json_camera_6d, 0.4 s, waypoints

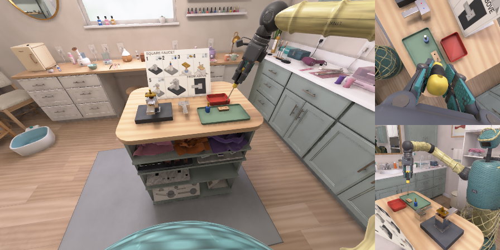R 251 -232 640, -21 62 75, 58 -54 61, 31. Base. Camera 462, -2 -76 -65
{"arm": {"position": [0.251, -0.232, 0.640], "rotation": [-0.784, -0.569, 0.248, 0.583, -0.539, 0.608], "gripper": 0.031}, "base": [0.000, 0.000, 0.000]}

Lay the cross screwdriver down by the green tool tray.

{"arm": {"position": [0.257, -0.223, 0.647], "rotation": [-0.766, -0.585, 0.267, 0.608, -0.523, 0.598], "gripper": 0.000}, "base": [0.000, 0.000, 0.000]}
